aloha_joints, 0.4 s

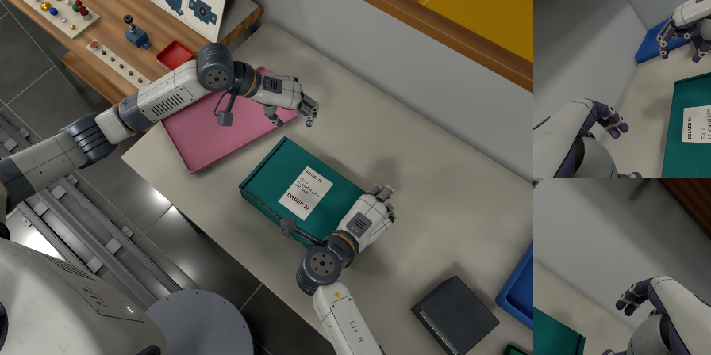R joints 30 60 -62 122 -23 -67 90, 553 -275 949, 59 -13 -80, 79 -11 60, 53, tips 15 13 124, 24 80 125, 6 80 125, -10 40 66, -21 39 60. L joints 47 14 -40 85 57 -64 -19, 621 -33 985, 13 -22 -97, -48 84 -26, 52, tips 15 -13 124, 24 -80 125, 6 -80 125, -10 -40 66, -22 -39 60. Torso joints 753. Base. Camera 224 -277 1760, 29 26 -92, 56 -83 -6
[0.818, 0.242, -0.706, 1.485, 0.997, -1.110, -0.338, 0.54, 0.015, -0.013, 0.124, 0.024, -0.080, 0.125, 0.006, -0.080, 0.125, -0.010, -0.040, 0.066, -0.022, -0.039, 0.060, 0.523, 1.047, -1.090, 2.137, -0.405, -1.172, 1.562, 0.55, 0.015, 0.013, 0.124, 0.024, 0.080, 0.125, 0.006, 0.080, 0.125, -0.010, 0.040, 0.066, -0.021, 0.039, 0.060, 0.753, 0.000, 0.000, 0.000]

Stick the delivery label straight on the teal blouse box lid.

[0.862, 0.344, -0.618, 1.475, 1.023, -1.147, -0.305, 0.54, 0.015, -0.013, 0.124, 0.024, -0.080, 0.125, 0.006, -0.080, 0.125, -0.009, -0.040, 0.066, -0.021, -0.039, 0.060, 0.541, 1.270, -1.004, 2.310, -0.168, -1.234, 1.588, 0.55, 0.015, 0.013, 0.124, 0.024, 0.080, 0.125, 0.006, 0.081, 0.125, -0.010, 0.040, 0.066, -0.021, 0.039, 0.059, 0.752, 0.000, 0.000, 0.000]
